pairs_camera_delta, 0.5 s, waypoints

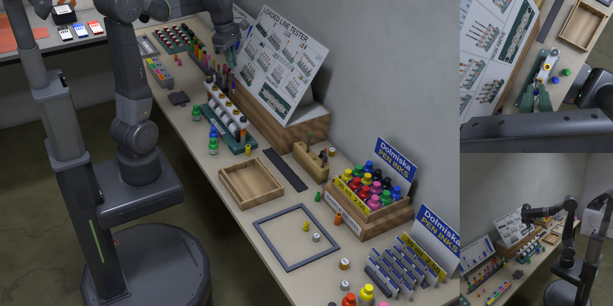R 9 -312 1563, 20 82 54, -52 55 -65, 9. Base. Camera 1088, -1 -76 -65

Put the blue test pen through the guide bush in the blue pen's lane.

position x=-43 y=-14 z=+63 rotation rx=+0.6 ry=+12.7 rz=+11.0 grip=-1 | base forward=+0 left=+0 turn_left=+0.0
